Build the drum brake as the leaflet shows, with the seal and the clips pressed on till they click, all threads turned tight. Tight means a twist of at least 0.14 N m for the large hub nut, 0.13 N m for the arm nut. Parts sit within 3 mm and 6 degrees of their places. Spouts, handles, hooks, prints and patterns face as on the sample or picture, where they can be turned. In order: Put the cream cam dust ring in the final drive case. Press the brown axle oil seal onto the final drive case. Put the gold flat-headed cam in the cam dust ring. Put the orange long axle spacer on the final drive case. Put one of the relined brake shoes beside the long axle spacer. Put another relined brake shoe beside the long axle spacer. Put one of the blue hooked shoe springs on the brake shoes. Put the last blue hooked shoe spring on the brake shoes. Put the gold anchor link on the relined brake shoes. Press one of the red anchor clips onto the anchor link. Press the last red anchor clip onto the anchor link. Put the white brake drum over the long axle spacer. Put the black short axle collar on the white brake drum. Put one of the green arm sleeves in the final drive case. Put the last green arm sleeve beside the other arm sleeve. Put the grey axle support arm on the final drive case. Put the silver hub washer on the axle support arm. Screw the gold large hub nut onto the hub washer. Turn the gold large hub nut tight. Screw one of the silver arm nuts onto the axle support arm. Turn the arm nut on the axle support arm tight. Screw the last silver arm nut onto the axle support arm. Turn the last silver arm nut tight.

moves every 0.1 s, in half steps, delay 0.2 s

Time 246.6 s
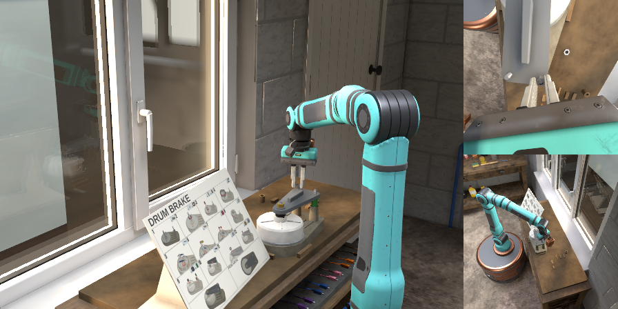C518 R559675705500600499410500544016

R502500499500654500500
R501500498500654500500
R501500498500654500500
R501500498500652500500
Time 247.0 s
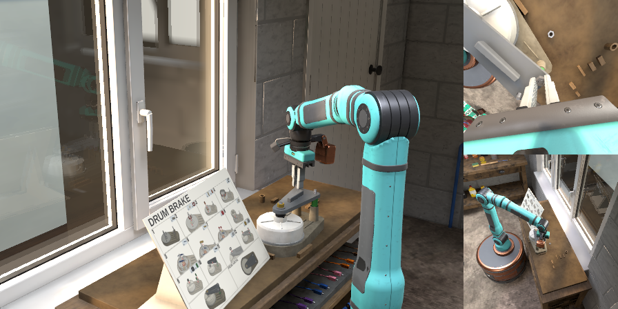C518 R559675705499600500473500596016

R500500498500652500500
R502500498500652500500
R501500497500630500500
R501500497500600500500
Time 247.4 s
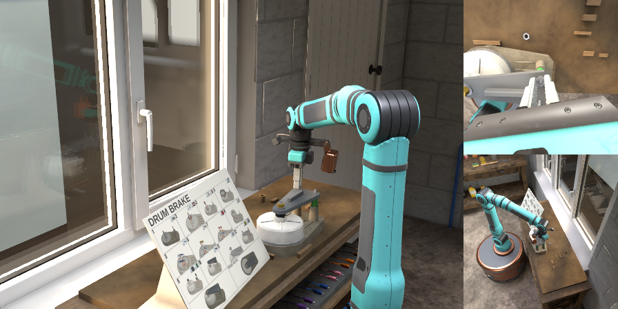C518 R559675705500600500553500585016

R501500499500562500500
R501500498500534500500
hold
hold
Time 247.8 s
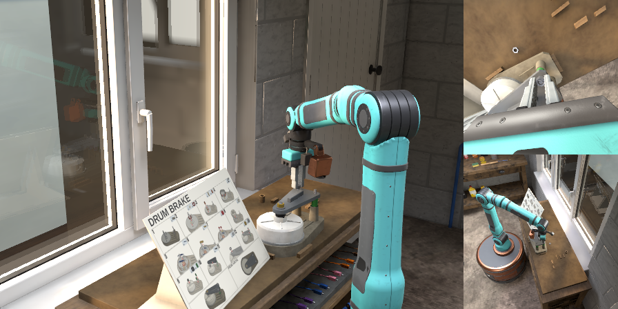C518 R559675705500600500584500554016

hold
hold
R501500498500470500510
R501500498500438500508
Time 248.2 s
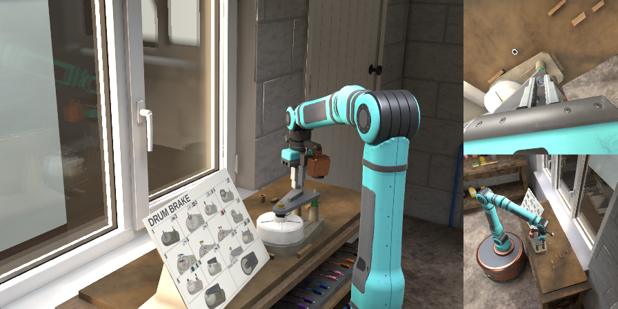C518 R559675705500600500585500552016

R501500498500400500500
R500498497500376500500
R500496497500360500500
R501496497500352500500
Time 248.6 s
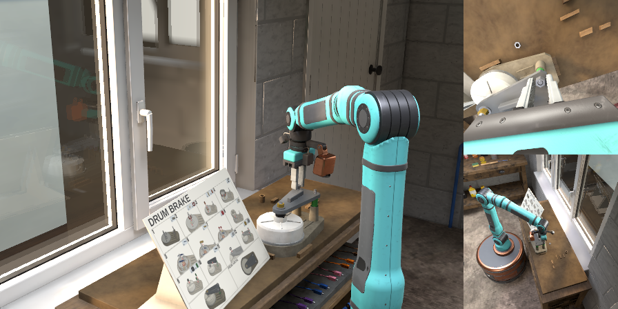C518 R559675706499600500555500583024

R501498497500348500500
R499498496502348500500
R500498496502348500500
R501496496502348500500
